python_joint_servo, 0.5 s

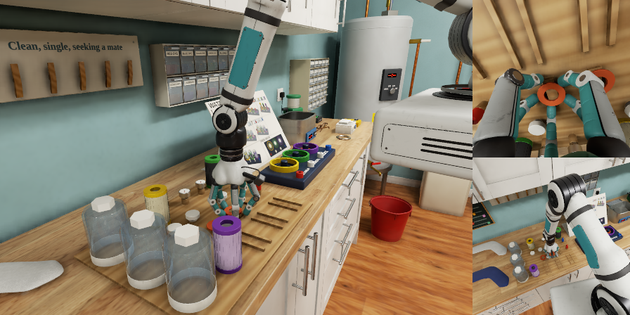R joints -19 51 108 0 21 -13, 514 160 24, 0 0 -100, 84 54 0, 50, tips 0 -35 147, 30 -10 146, 18 25 145, -20 28 146, -29 -10 146. Torso joints 889. Base. Camera 23 648 416, 66 -68 -33, -72 -69 -3
arm.servo_j([-0.338, 0.885, 1.892, -0.005, 0.360, -0.222])
arm.gripper.move(0.050)
arm.move_thumb(0.000, -0.035, 0.147)
arm.move_index(0.030, -0.010, 0.146)
arm.move_middle(0.018, 0.025, 0.145)
arm.move_ring(-0.020, 0.028, 0.146)
arm.move_little(-0.029, -0.010, 0.146)
torso.move(0.889)
base.move(0.000, 0.000, 0.000)

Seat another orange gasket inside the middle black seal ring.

arm.servo_j([-0.299, 0.733, 1.960, -0.002, 0.444, -0.265])
arm.gripper.move(0.029)
arm.move_thumb(0.000, -0.029, 0.145)
arm.move_index(0.027, -0.009, 0.145)
arm.move_middle(0.016, 0.022, 0.144)
arm.move_ring(-0.016, 0.023, 0.144)
arm.move_little(-0.025, -0.008, 0.145)
